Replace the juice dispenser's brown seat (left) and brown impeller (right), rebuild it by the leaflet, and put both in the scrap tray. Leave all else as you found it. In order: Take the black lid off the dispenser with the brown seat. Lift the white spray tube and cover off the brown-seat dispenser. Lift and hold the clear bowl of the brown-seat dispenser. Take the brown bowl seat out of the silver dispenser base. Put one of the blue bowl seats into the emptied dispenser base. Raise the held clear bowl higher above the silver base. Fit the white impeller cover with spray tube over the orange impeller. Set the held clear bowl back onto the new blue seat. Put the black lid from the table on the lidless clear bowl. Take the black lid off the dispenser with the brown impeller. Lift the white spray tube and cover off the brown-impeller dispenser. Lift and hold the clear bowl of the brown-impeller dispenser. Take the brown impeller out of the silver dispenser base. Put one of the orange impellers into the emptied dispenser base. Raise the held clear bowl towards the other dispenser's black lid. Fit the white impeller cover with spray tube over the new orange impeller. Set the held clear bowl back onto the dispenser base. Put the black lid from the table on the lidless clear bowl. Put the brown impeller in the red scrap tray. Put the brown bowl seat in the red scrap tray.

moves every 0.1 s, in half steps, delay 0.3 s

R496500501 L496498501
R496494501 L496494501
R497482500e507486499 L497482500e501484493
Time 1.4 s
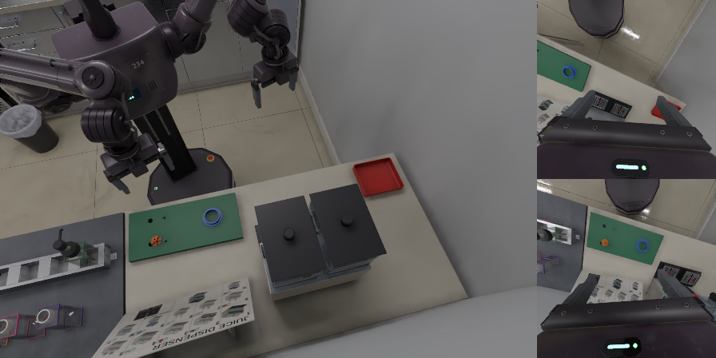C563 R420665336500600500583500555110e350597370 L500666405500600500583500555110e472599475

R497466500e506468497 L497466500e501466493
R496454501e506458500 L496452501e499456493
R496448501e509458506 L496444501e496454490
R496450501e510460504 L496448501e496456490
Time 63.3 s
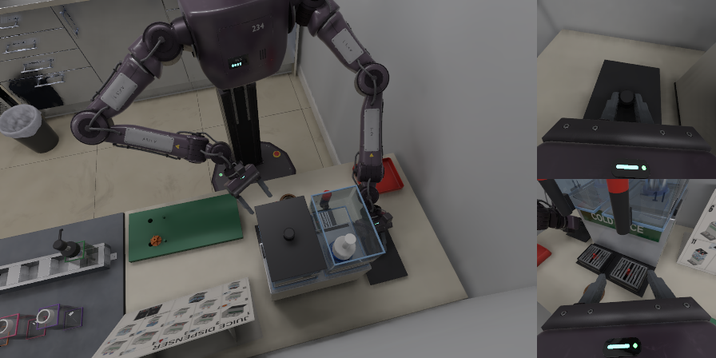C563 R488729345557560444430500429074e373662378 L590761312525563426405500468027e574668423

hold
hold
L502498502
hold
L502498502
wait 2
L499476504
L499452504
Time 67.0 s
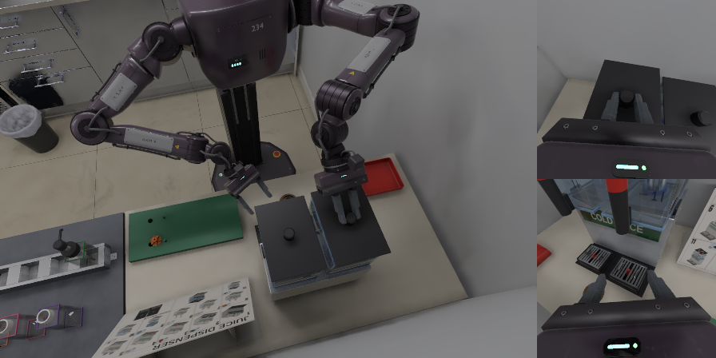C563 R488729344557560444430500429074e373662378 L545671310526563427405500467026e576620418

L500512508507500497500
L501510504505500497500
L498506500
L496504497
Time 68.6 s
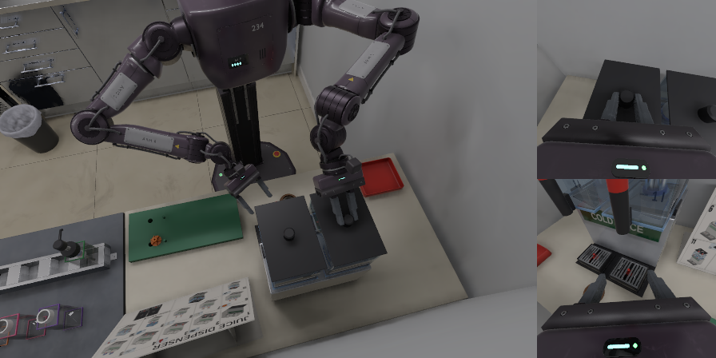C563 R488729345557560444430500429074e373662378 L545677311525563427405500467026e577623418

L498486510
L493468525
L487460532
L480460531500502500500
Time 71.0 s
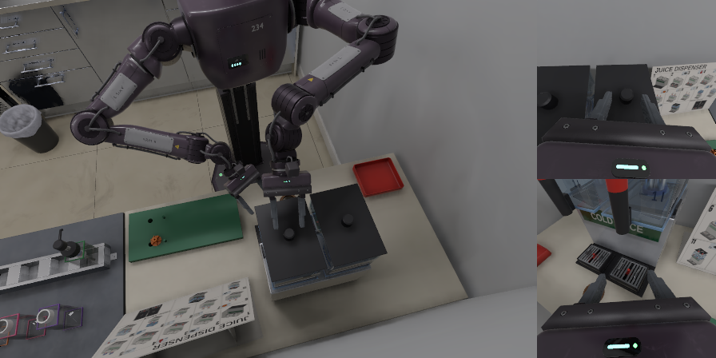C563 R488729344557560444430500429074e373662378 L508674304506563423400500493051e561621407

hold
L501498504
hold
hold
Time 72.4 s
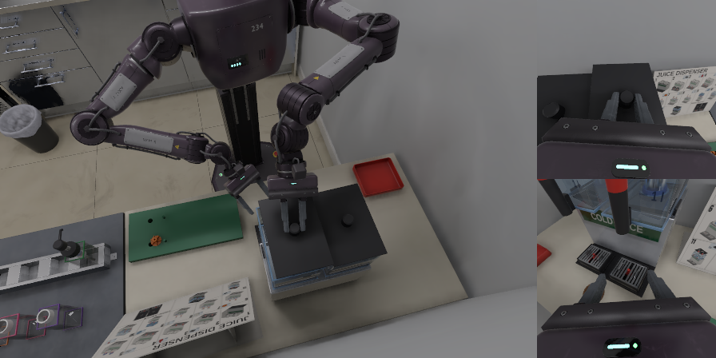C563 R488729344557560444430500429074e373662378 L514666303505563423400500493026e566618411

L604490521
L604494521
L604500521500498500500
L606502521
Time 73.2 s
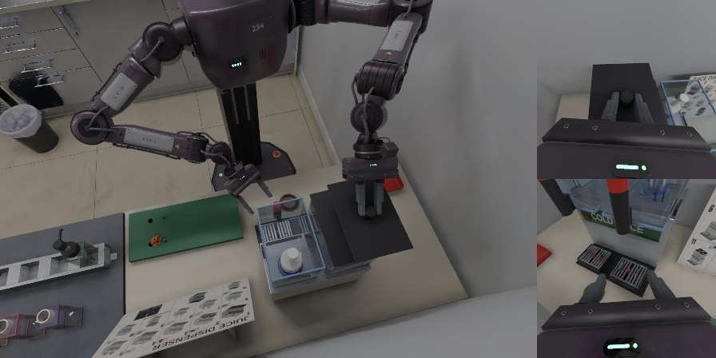C563 R488729345557560444430500429074e373662378 L560662311506563423400500492026e589621434

R495480483 L571558514
R491460462500498500500 L547574507
R488442447501494504500 L528590504
R485428442503490507500 L516598501
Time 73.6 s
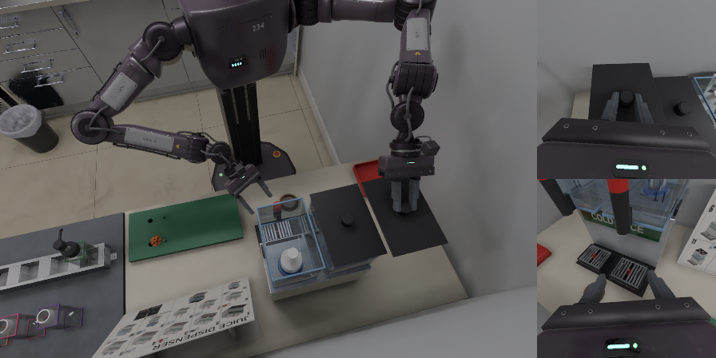C563 R488728344557560444430500429074e372661378 L581670315506563423400500492026e594626442

R482416449505488507500 L510602500498498500500
R484410460507488507481 L504604499e494538480
R491406472508488510500 L502602500
R498404477506488511500 L502602500
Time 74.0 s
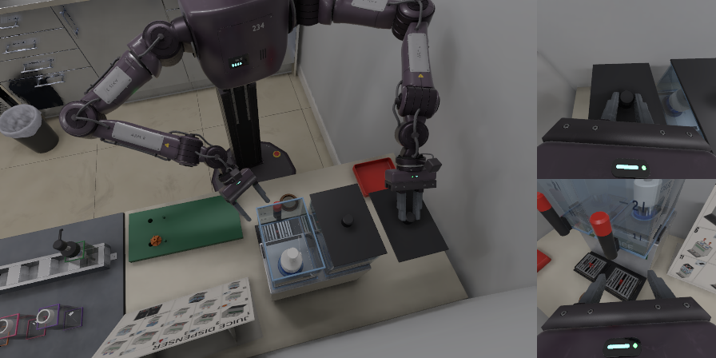C563 R486714332558563448434499425074e369652378 L587691314506563423400500492026e595635442

R510402480506486511500 L504604499
R520404480508484510500e546470456 L503604496
R530412471508486510500 L502604498
R537422460506486509500 L500604498
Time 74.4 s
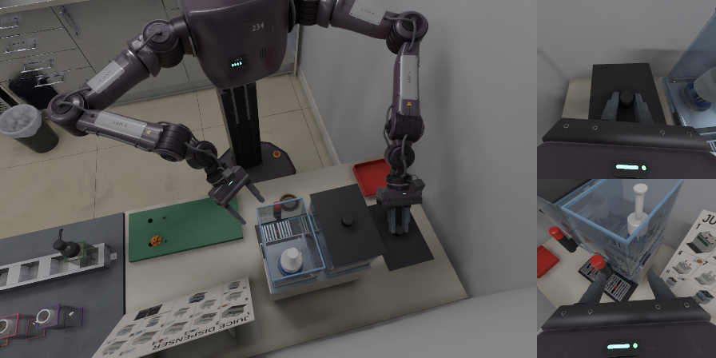C563 R484693325558569456441498419073e372645374 L588715314507563423400500492026e593645438

R544440446506486509500 L500602498
R548458432504486509500 L500600500
R552476425504488509500 L500586500
R550490424503492507500 L498570502
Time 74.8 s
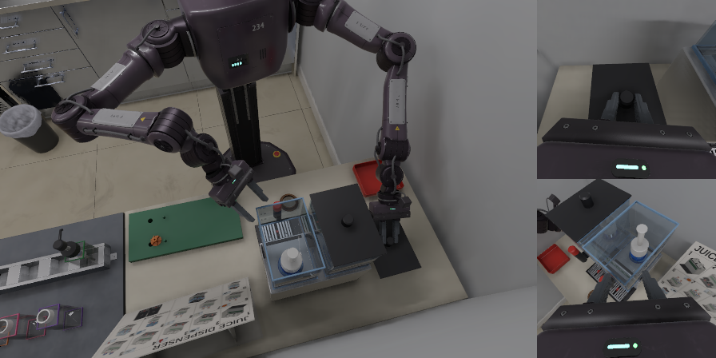C563 R491675316557575467450499413055e386638363 L589739313506563423400500492026e586657432

R541502439502496502500 L498548502
R529510457500498502500 L497530504
R515506478 L497510504
R503502496
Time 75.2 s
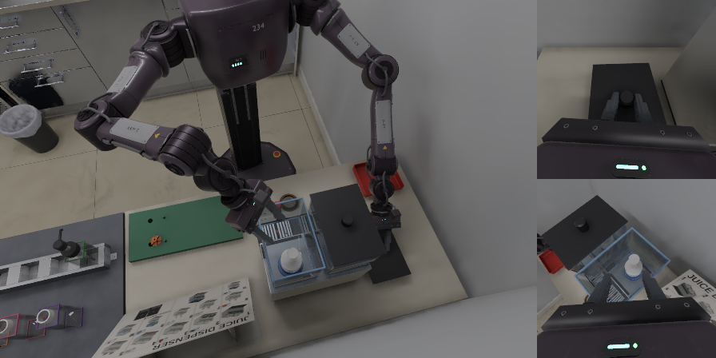C563 R504671298555580475458501409055e405634355 L590759312506563423400500492026e577668427

hold
hold
hold
hold
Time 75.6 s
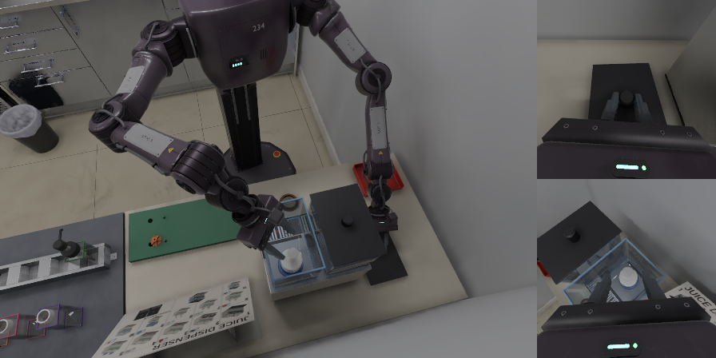C563 R506672295555580475458500409055e409633355 L590760312506563422400500492026e576670426

hold
R499500504 L497496504
hold
hold
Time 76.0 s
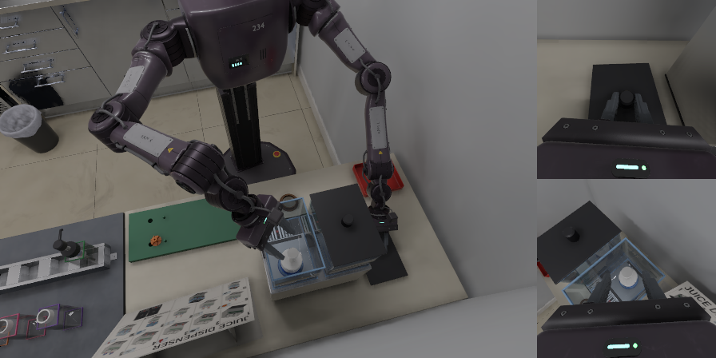C563 R506672295555580475458500409055e409633355 L590761312507563422400500492026e576670426

hold
R506518499
R513538496
R515544495
R515538495500500500460 L498498502500500500517
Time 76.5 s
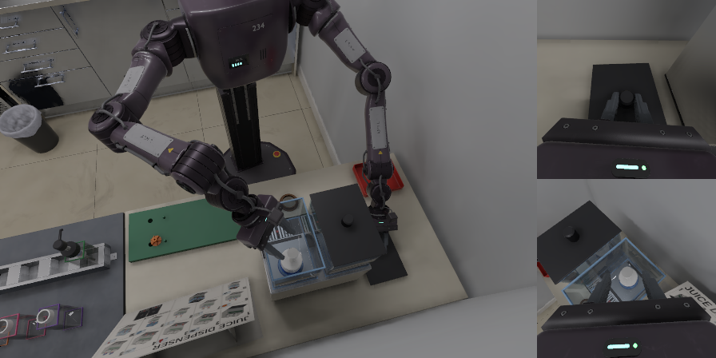C563 R506674295555580475458500409055e409634355 L590760312507563422400500492026e576670426

R513534496500500500460
R511528498500500498460
R506516501
hold
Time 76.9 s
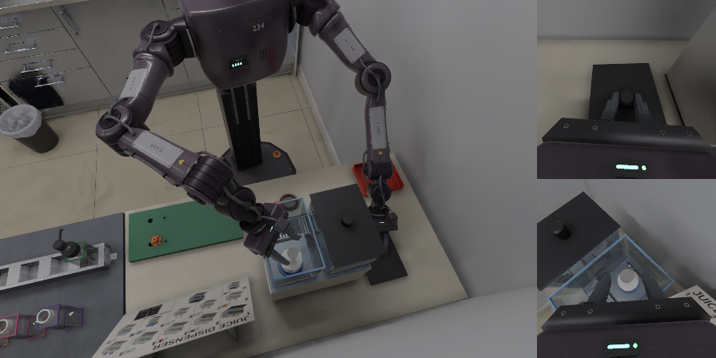C563 R510682293555580475458500409055e412638354 L590761312507563423400500492026e576670426

R497500504500500500474
hold
hold
hold
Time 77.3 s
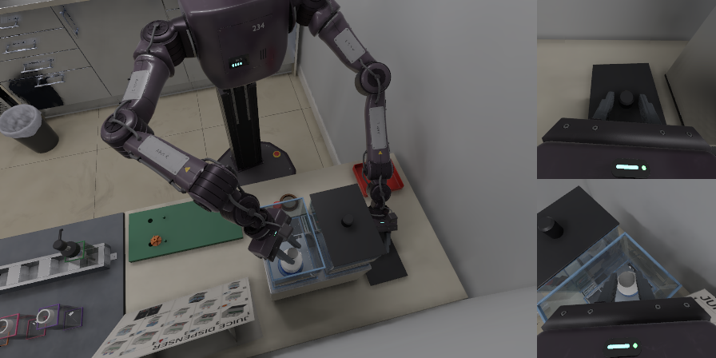C563 R511686293555580475458500409027e413639354 L589760312507563422400500492043e576670426

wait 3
R497498504
hold
hold
R499478504
R499456504
R499432504
R499418504
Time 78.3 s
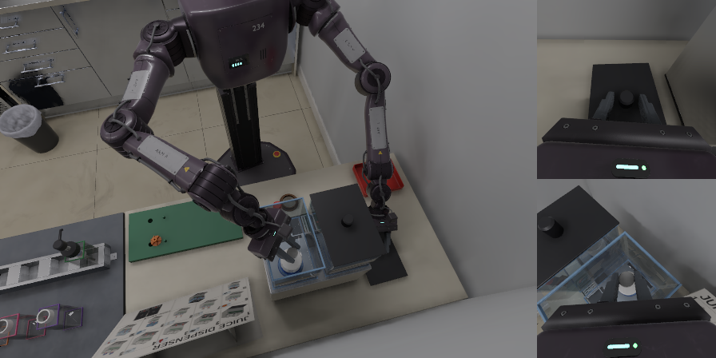C563 R511685293555580475458501409026e413638354 L589761312506563423400500492043e576670426

R499412504
R499414504e526442503 L499496504
R499420506e519434508
R496428511e512438511 L499492506
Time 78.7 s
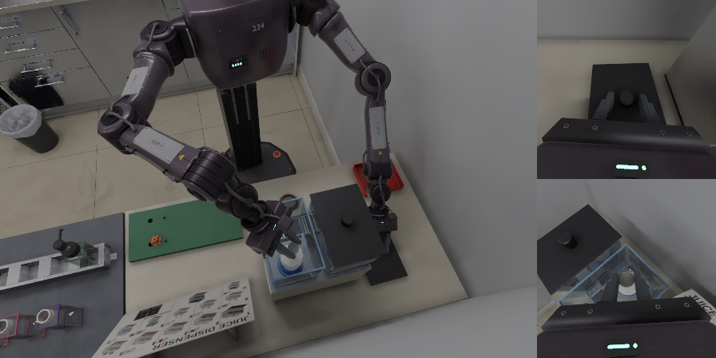C563 R511668293555580475458501409026e415630354 L589760312507563422400500492043e576670426

R494444529498502500500e494452511 L498474522
R491460553e478470510 L494454540
R488474579500504500500e463482511 L479438555500504498500e558446546
R489484598500506500500e457488512 L459430563500510498500
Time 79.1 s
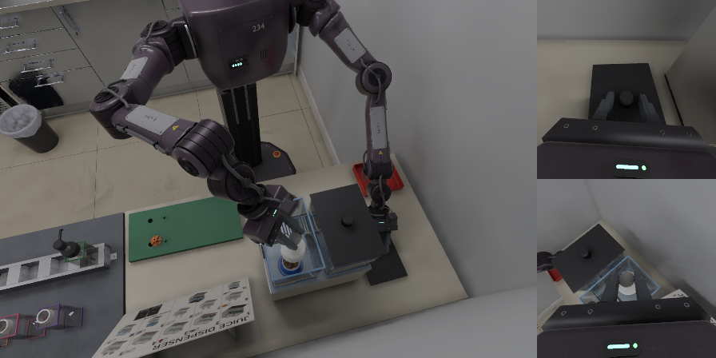C563 R510652296555580475458500409026e415617356 L589758314507563423400500492043e579667429

R487494605500508500500e461492511 L442430564502522498500
R487502605502508500500e467486514 L429438561505532497500
R490508602502508500500e475486511 L424444554507536497500
R493520596502508500500e484488509 L422448552507538497484
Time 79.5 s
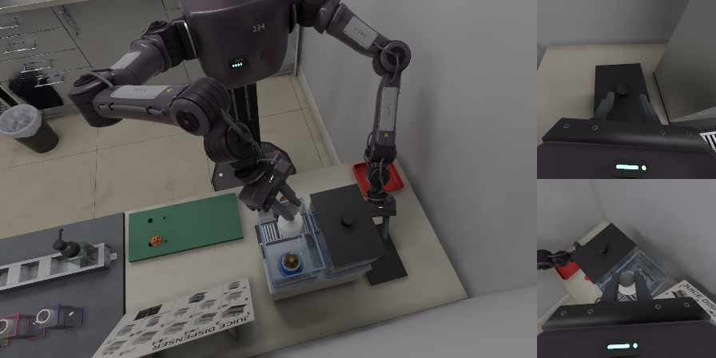C563 R509649313554579472454500411026e404614359 L583746325503563422400501497043e593655442

R498538583500510500500e493498503 L424450552505538497500
R498556569500510500500e503510496 L424454552507538497500
R501576555500508500500e508524489 L429454549507538497500
R502590541500508500500e513530486 L431452547507538495500
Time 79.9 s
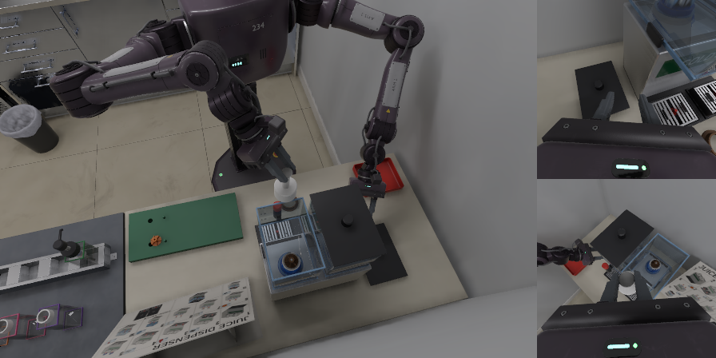C563 R507652334552580469448500414026e399612362 L567733337484566427403504524043e598645451

R498598530502508500500e511534486 L432448545507538495500
R492600521500508500500e507540487 L430442543507538497500
R487602514500506500500e502546488 L427432536505538497500
R482602509500506500500e496550491 L427424528505536497500
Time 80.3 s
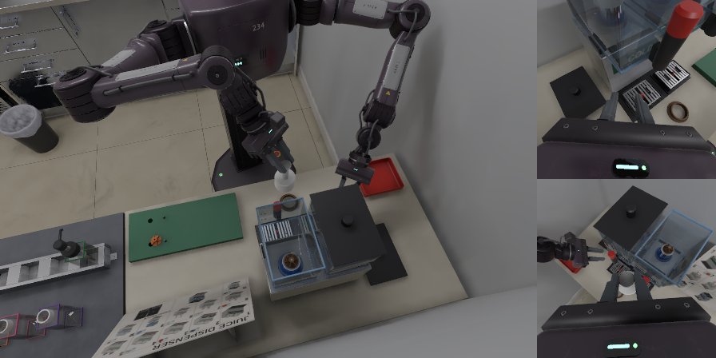C563 R508670346549580465442500418026e401617359 L552723348467570437414505550027e600638455

R476600505500506500500e489550496 L426420514505532497500
R472600507500506500500e486550499 L423420499507530497500
R468596508500506500500 L422420482505528497500
R461594513500506500500 L425424469505524497500
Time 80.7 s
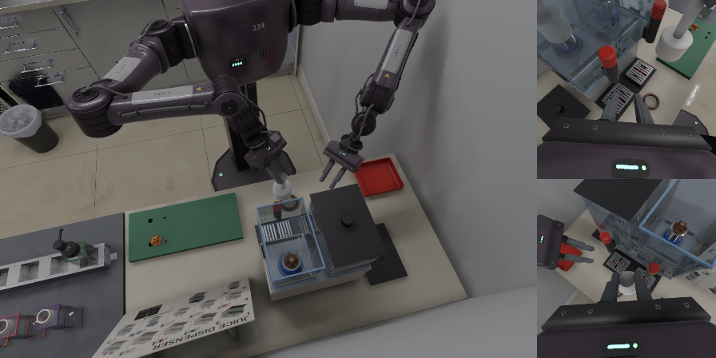C563 R505694348547580463438500422026e400628357 L536708355454573450431505572027e599630454

R453592519 L426428461504522499500
R451588523500502498500 L427430455502522498500
R452580527500502498500e459534520 L433430450503526496500
R457574530 L442432443505528497500
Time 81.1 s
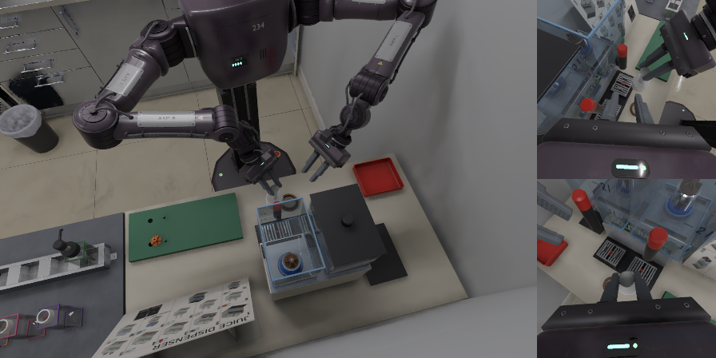C563 R498716350545580461435500424026e394639359 L520691350446576463447503584027e592622439

R473566521 L460442437505530497500
R488558508 L477456434505530497500
R497544504 L489478443502518498500
R502530502 L495498456500506500500
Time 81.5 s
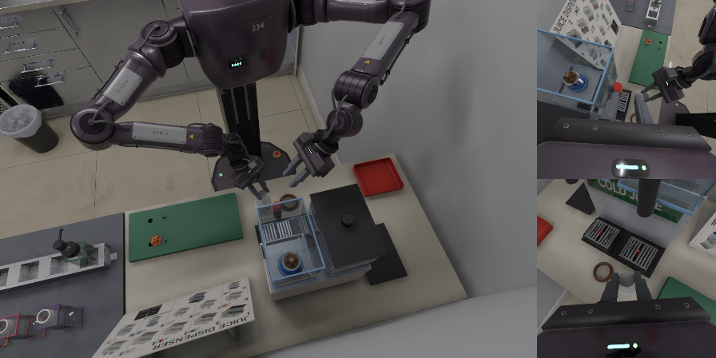C563 R488734355545580460434500425026e387647363 L506676338442578477465501594027e577613422

R501514504 L500504480
hold
R499502506500500502500
hold
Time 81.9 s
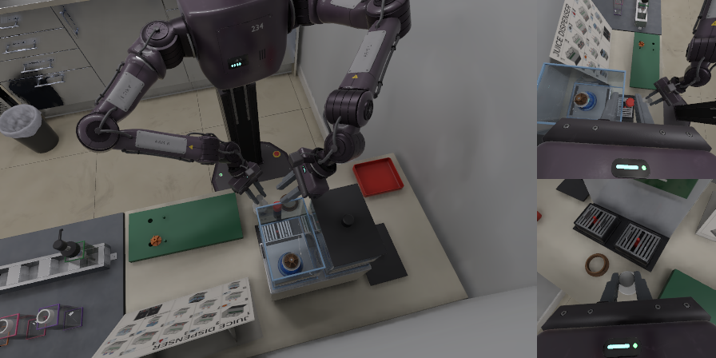C563 R487743355546580460434501425026e388650363 L503672326441579486477499597027e565611413

R499502504
hold
L502500502
hold
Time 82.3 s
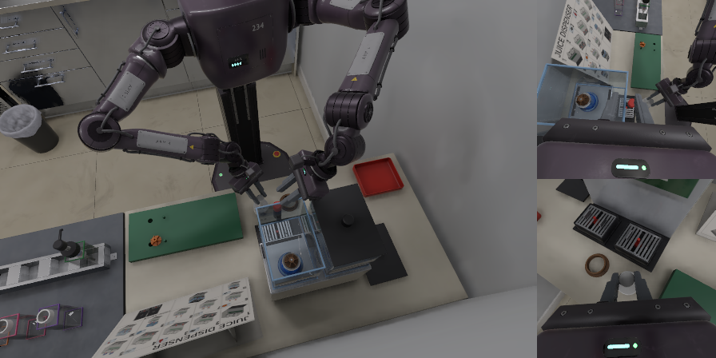C563 R487743355545579460434500425026e388650363 L503672326441579486476500597027e565611413

L503500505
hold
hold
hold
L496518501498502502500
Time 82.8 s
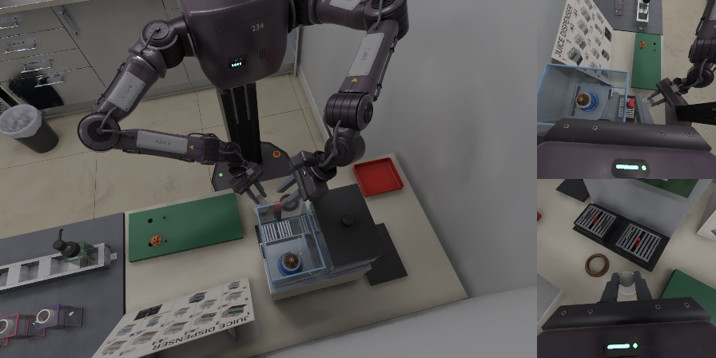C563 R487743355546579460434500425026e388650363 L503673326441579486476500597027e565611413

L491538502
L493544503
R499502504500500502517 L494538501500500500472
L494534501
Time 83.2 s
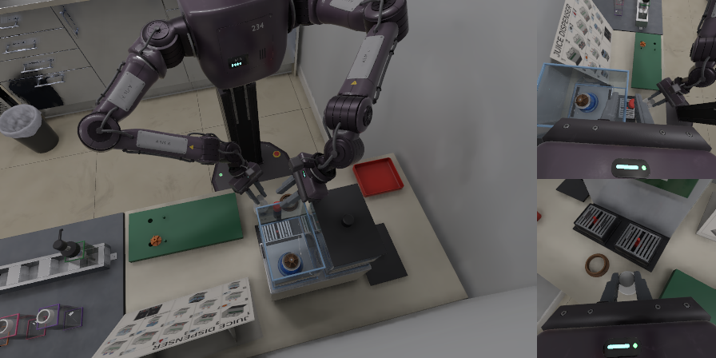C563 R487743355545580460434500425026e388650363 L502678326440579485477501597027e566613412

L496530501
L497516504
L499504504
hold
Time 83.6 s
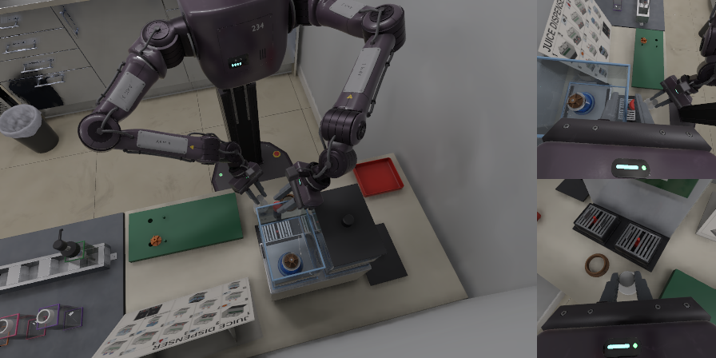C563 R487743356545580460433500425042e388650363 L501685325440579486477500597025e565617411

hold
R502498502
hold
hold
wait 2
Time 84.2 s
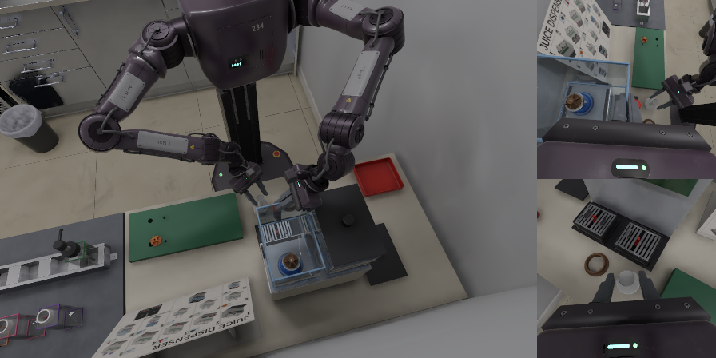C563 R487743356545580460434500425043e388650363 L501686325440579486477500597003e565618411

R502498502 L501496504
hold
hold
R502498502
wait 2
L501480504
L501460504496500499500
L502434502
R499494506 L501414504494502501500
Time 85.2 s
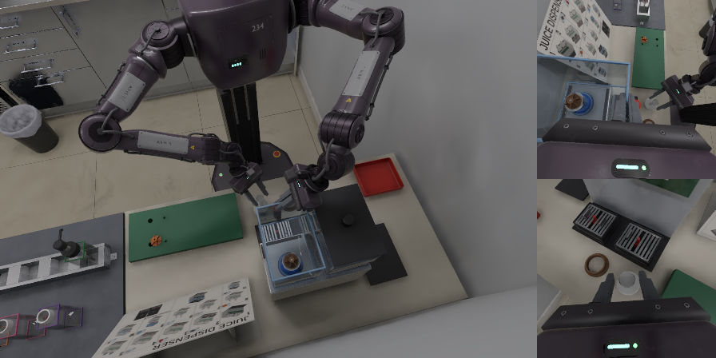C563 R487743355545580460434500425043e389650363 L501685325440579487477499597003e565617411

R494476511 L501404504
R489458514 L500404502
R489452506 L496400501
R498454491500502500500e494476499 L495396503
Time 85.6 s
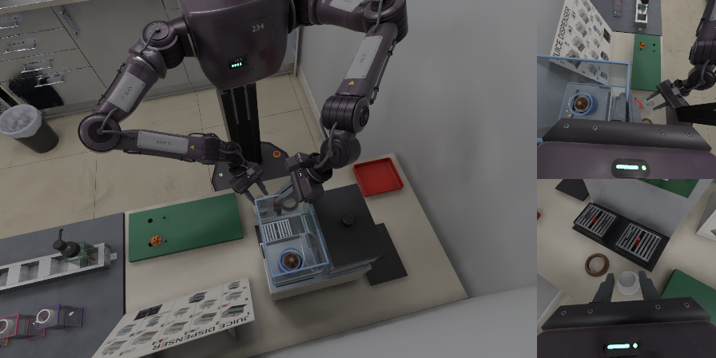C563 R487741356545580460434500425043e387649363 L501669325440579486478501597003e564609413

R513450468498508498500e512476490 L511406506496498499500
R525442446495514497500e526478483 L535422511498498500500
R532438433493520496500e539478479 L564436517
R533436427493522496515 L587450522
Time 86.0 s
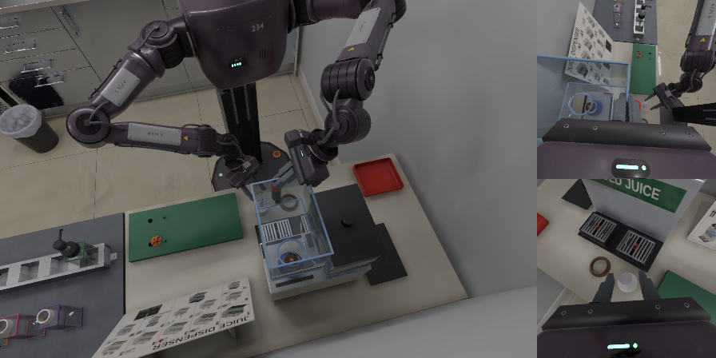C563 R486730353545579458432500427043e385644364 L500647326440579485477501597003e559599416

R533436425493524496500 L599462526
R533438425493526496500 L602474531
R533438425493526495500 L602486531498500498500
R531438425491526494500 L598498528
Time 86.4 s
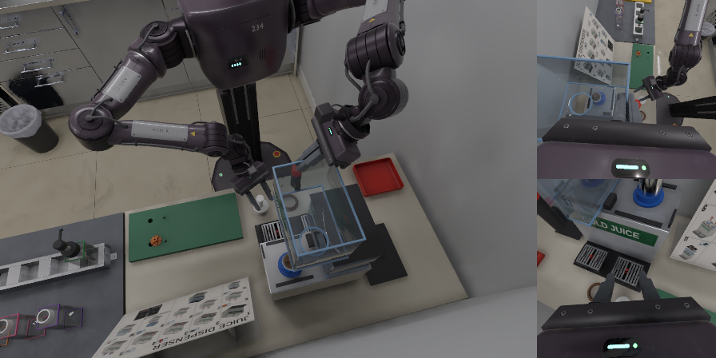C563 R493716337539575447421499439043e394640359 L518637329440579486477500597003e562593423

R529440424491526496500 L581506522
R531442425493524496500e564478486 L562510517
R532448423493522496500 L533506511
R529454424493520496500
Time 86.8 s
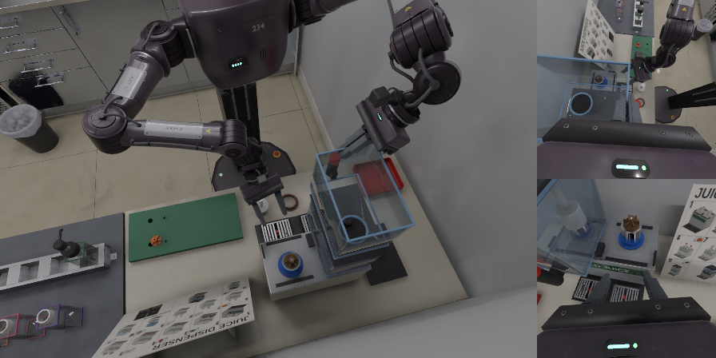C563 R501701317529570435409499459058e406636355 L541636335440579486477499597003e567591429

R522472439496512497500
R515490454498506498500
R507498477
R501498496
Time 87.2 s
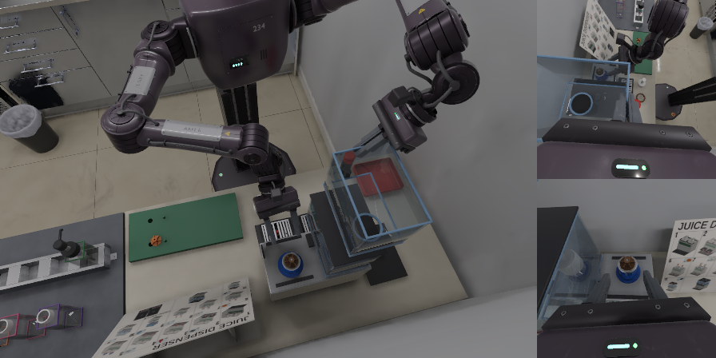C563 R508694302522567430405500470058e417633354 L544637336440579486477499597003e568591430

hold
hold
L499496504496498499500
hold
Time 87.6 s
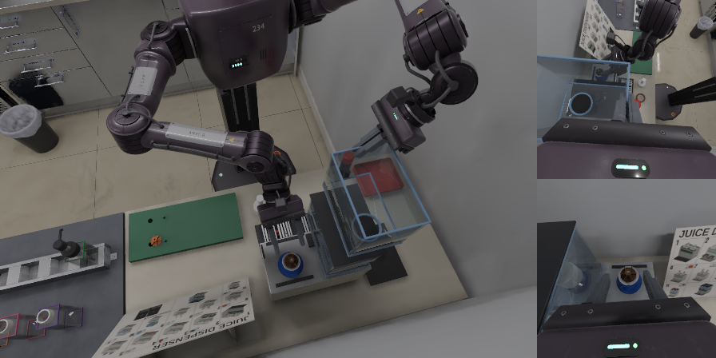C563 R509694299522567429404500471058e419633354 L543637336441579486477499597003e568591430

R497500504 L500496502496500501500
hold
R497498504
L499494504
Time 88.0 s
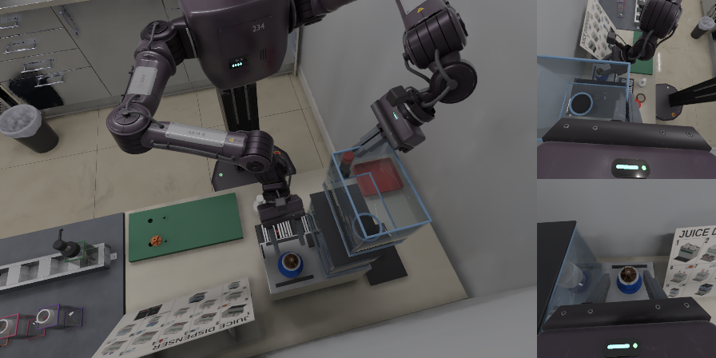C563 R509694299522567429404500470058e419633354 L543637336440579486476500597003e569591430

hold
R498500502
R500512492
R501526484
R504530482
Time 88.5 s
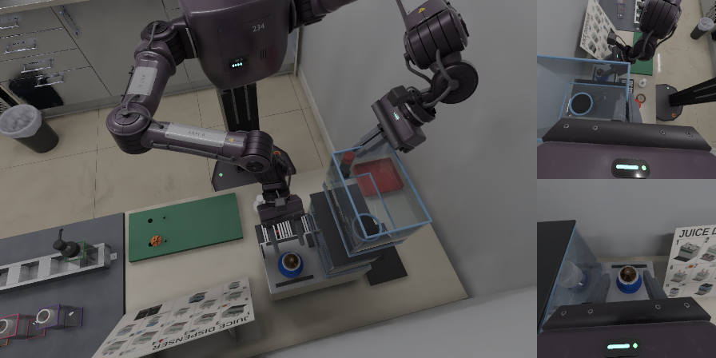C563 R509694299522567429404500470058e418633354 L543637336440579486476500597003e569591430

R504528482
R503524484
R502520488498498502466
R501512494
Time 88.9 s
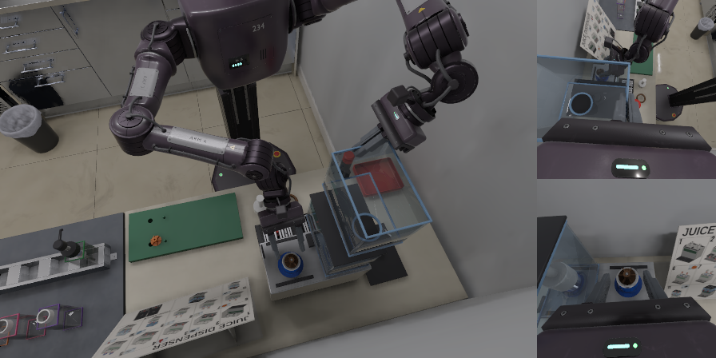C563 R509700295522567429404500471058e420636353 L543637336440579485476500597003e569591430

R500504498500500500500
hold
hold
hold
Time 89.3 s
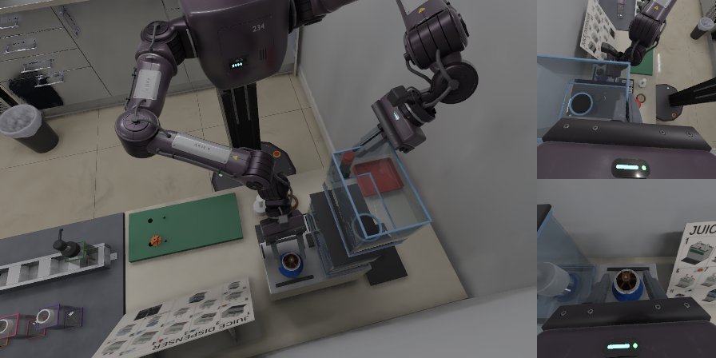C563 R510704292522567429405499470057e421637353 L543637336440579485476500597003e569591430

hold
R497478504500500500490
R497458505
R493452515
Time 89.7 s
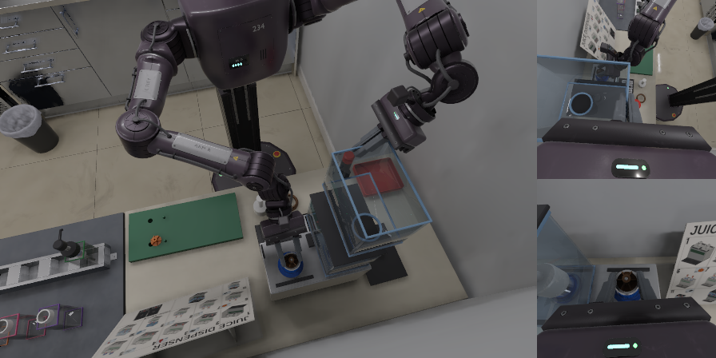C563 R510704292522567429405499470036e421637353 L543637336440579485476500597003e569591430

R488458528500498500500
R488472551500492500500e479484502
R490494569500484500500
R494522582500478500500
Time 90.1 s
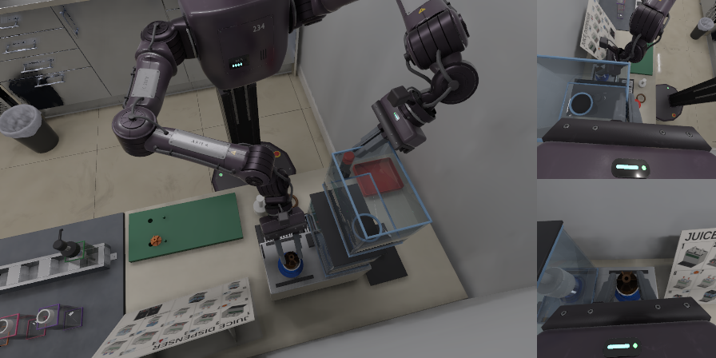C563 R509696294522567429405500470036e419634354 L543637336440579486476500597003e569591430

R498544589500472500500
R507556589500470500500
R513562586500468500500
R522564584500466500500
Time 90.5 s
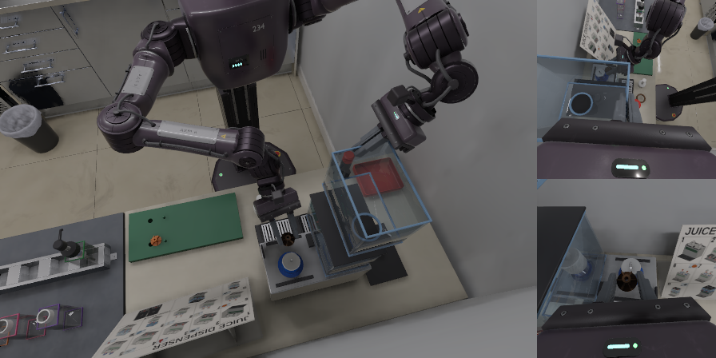C563 R508698309532567433410500457036e410635355 L543637336440579485476500597003e569591430

R531564582500466498500e498518500
R537564579500466498500
R546564577500466500500
R551564573500466500500
